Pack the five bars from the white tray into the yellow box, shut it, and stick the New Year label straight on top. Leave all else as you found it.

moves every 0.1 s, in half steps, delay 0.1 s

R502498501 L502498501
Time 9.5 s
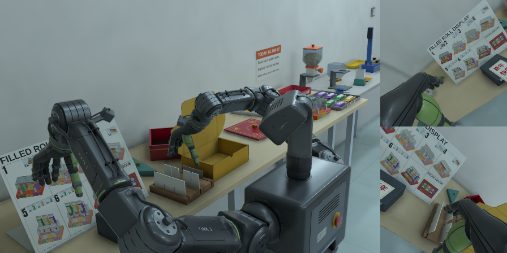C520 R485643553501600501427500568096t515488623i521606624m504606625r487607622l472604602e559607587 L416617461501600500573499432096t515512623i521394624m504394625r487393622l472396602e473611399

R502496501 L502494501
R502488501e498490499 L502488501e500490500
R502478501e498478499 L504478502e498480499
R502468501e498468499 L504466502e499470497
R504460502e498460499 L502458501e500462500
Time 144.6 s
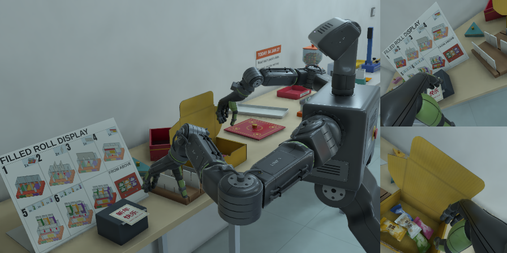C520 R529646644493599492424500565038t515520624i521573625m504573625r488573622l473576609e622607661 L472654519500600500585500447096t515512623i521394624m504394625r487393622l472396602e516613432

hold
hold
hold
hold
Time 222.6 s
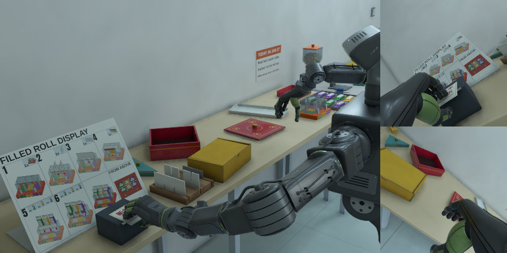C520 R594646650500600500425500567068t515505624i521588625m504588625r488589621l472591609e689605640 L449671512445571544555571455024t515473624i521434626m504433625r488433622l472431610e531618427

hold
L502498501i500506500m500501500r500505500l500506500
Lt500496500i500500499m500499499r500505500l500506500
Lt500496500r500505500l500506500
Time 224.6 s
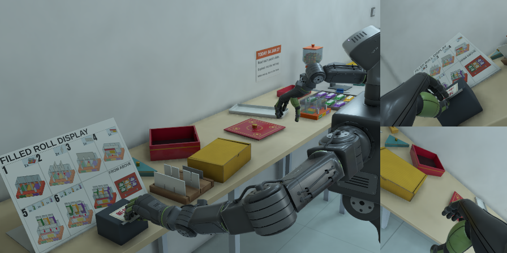C520 R594646650500600500425500567068t515505624i521588625m504588625r488589621l472591609e689605640 L449669512444570545554572456000t516454623i521440625m504438625r487441621l472440610e531617427

L514444489515500519500t500495498i500505499r500501500l500501500
L520430485518500522500t501494498m500502500
L519418487516500521500t501494498i499505499
L516414490513500515500t501493497i499505498m500503499r500501500
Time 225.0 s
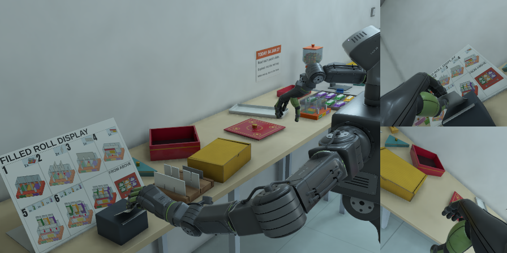C520 R594646650500600500425500567068t515505624i521588625m504588625r488589621l472591609e689605640 L452654510435555552543583466000t515453623i521442625m504439625r487442621l472440610e536616422

L511432492506502510500t501491497i499507498l501501500
L507456495504502506500t501490496i500507497m501504499
L503478499t502489496i500508497r500501500
L502492501t502489495i500509497
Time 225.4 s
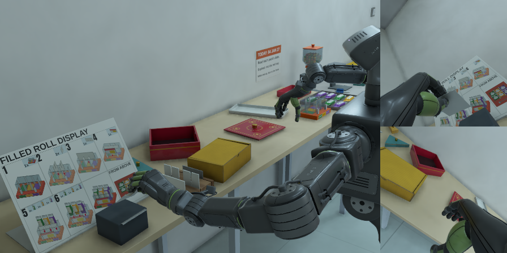C520 R594646650500600500425500567068t515505624i521588625m504588625r488589621l472591609e689605640 L454644508433550554539587469000t515452623i521442625m504439625r487443621l473441610e540614419

Lt502488495m500504498r500502500
Lt502487494i499510496m500505498
Lt502486494
Lt502485493i499511496m500505498r501502499
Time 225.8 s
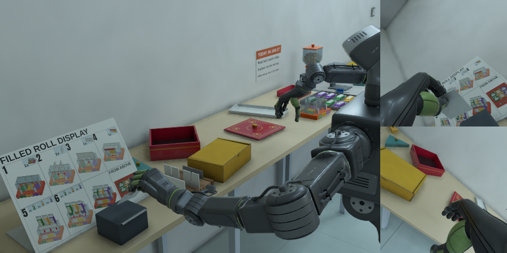C520 R594646650500600500425500567068t515505624i521588625m504588625r488589621l472591609e689605640 L454644508433550554539587469000t515452623i521442625m504440624r487445621l473441610e540614419

Lt502484493
Lt503483492i500512495m500506497
L500500500
Lt503482491i500514494m500507497l500501500
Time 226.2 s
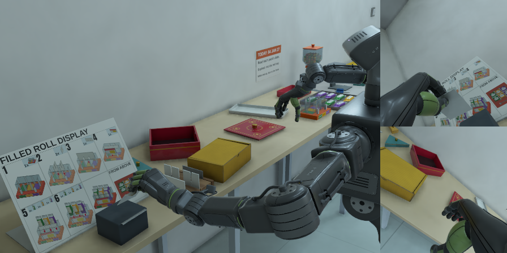C520 R594646650500600500425500567068t515505624i521588625m504588625r488589621l472591609e689605640 L454644508433550554539587469000t515451622i521442625m504440624r488446620l473441610e540614419

Lt503481490
L502498501
Rt500513500i500488500m500488500r500488500l500486501 L506498510t503479489i499515493m501508496r500501500
L515498525500498500500
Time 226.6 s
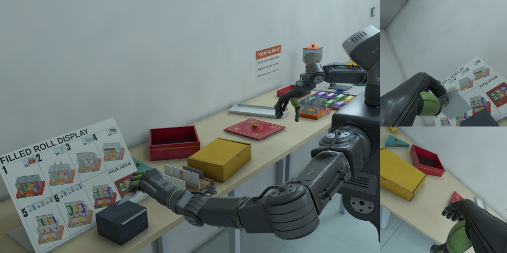C520 R594646650500600500425500567068t515505624i521588625m504588625r488589621l472590609e689605640 L454644509433550554539587469000t515451622i521442625m504440624r488446620l473442610e540614419

Rt500512500i500489500m500488500r500488500l500488500 L528498551
Rt500510500i500488500m500488500r500488500l500491499 L543500581503498499500
Rt500509500i500488500m500488500r500488500l500489500 L557500603
Rt500509500i500487500m500488500r500488500l500488500 L561500614
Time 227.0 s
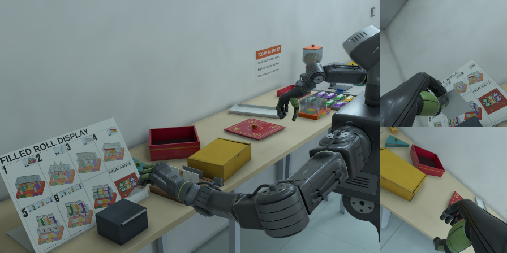C520 R594646650500600500425500567032t515522624i521569626m504569625r488570622l472571609e689605640 L463644525432550554540587470000t516451622i522442624m505440624r488447620l473442610e533616425

Rt500510500i500494500m500495500r500495500l500495500 L563500617500498500500
Rt500509500i500495500m500495500r500495500l500496500 L564502615501496498500e431518587
Rt500504500 L564502615e432516600
Rt500500499m500499500 L562500615502498501500e436520614
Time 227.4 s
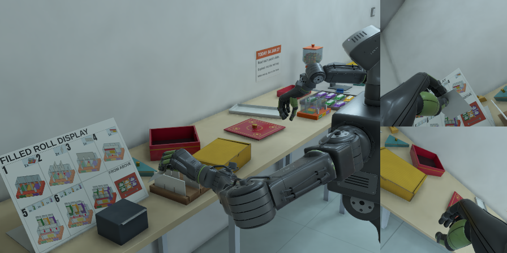C520 R594646650500600500425500567015t515532624i521562626m504562625r488563622l472564609e689605640 L474645546432550553542586472000t516451622i522442624m505440624r488447620l473442610e523620437

Rt500505499i500496499m500498500 L562502615502496501500e447528623
Rt500502500i500500499m500499500e500496500 L562498615503496499500e459528631
L562498615e472526637
L564506615501498498500e483530641
